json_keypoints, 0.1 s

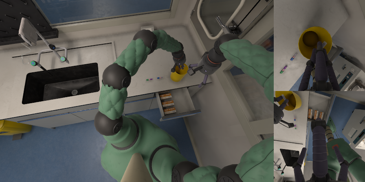R 493 -48 1226, 0 0 -100, 0 -100 0, 102. L 688 65 991, 28 -32 -91, 40 -82 41, 18. Camera 25 33 1838, 32 22 -92, 56 -83 0
{"right": {"points": [492.8, -47.8, 1346.0, 492.6, 13.1, 1226.0, 492.5, -108.9, 1226.1]}, "left": {"points": [654.3, 103.3, 1100.1, 695.2, 49.2, 999.3, 680.0, 80.8, 983.5]}}

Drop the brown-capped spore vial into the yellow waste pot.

{"right": {"points": [492.7, -47.9, 1346.1, 492.6, 13.0, 1226.0, 492.5, -109.0, 1226.1]}, "left": {"points": [654.9, 104.4, 1099.4, 702.1, 37.2, 1005.1, 674.2, 95.2, 976.2]}}
